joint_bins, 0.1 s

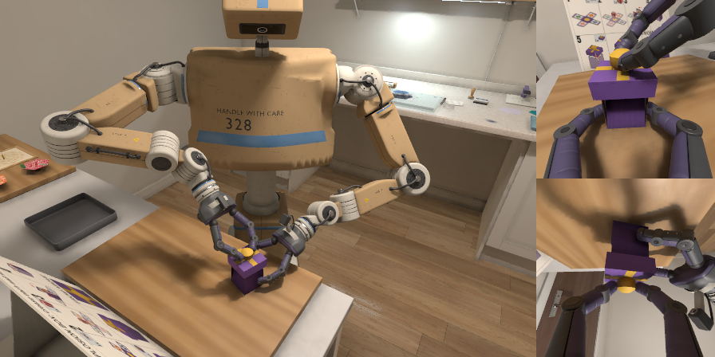R joints 81 34 -101 130 -35 -47 22, 381 -44 992, 52 55 -65, -73 69 0, 23, tips 0 -19 146, 0 20 146. L joints 30 32 -83 108 13 -21 126, 372 -23 919, 55 -78 -31, -81 -58 0, 52, tips 0 35 146, 0 -34 146. Torso joints 559. Base. Camera 969 -17 1530, -86 4 -51, 3 100 1

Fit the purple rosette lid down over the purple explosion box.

126 128 128 127 131 128 124 17 128 128 128 128 128 128 128 128 128 128 128 128 128 76 128 128 128 128 128 128 128 128 128 128
